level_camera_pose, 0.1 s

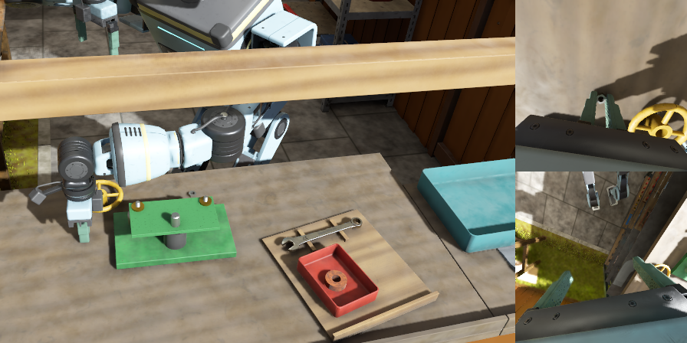R -335 725 1349, 0 100 0, 78 0 -63, 110. L -294 964 923, -1 100 -1, -19 1 98, 16. Base. Camera 1848, 6 63 77, 100 -10 0
R416681587500600500578500437110 L427741481499600499481501598016 B500500500

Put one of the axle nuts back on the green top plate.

L427737481499600499476501597000
